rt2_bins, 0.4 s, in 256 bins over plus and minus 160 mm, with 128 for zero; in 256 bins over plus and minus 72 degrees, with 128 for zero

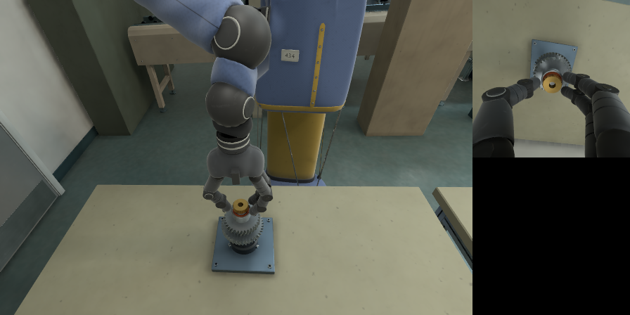R 789 -136 182, -1 0 -100, -21 98 0, 40, tips 0 -32 176, 15 30 178, -15 30 178. Base. Camera 1139 -41 649, -72 -19 -67, -19 98 -7

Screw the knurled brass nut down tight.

0 129 129 128 128 128 203 189 128 128 128 128 128 128 128 128 128 128 128 128
